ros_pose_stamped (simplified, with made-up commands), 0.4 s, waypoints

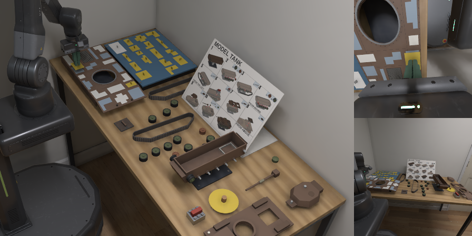R 310 141 898, 0 -1 -100, -100 1 0, 1. Base. Camera -302 -1422 2102, 44 58 -68, 82 -56 5
pose: {position: {x: 0.3101, y: 0.1407, z: 0.8985}, orientation: {x: 0.703, y: -0.711, z: 0.004, w: 0.001}}
gripper: {position: 0.0010}
base: {forward: 0.0000, left: 0.0000, turn_left: 0.000}

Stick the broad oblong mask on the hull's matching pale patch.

pose: {position: {x: 0.3099, y: 0.1416, z: 0.8895}, orientation: {x: 0.704, y: -0.711, z: 0.002, w: 0.001}}
gripper: {position: 0.0000}
base: {forward: -0.0005, left: -0.0001, turn_left: 0.001}
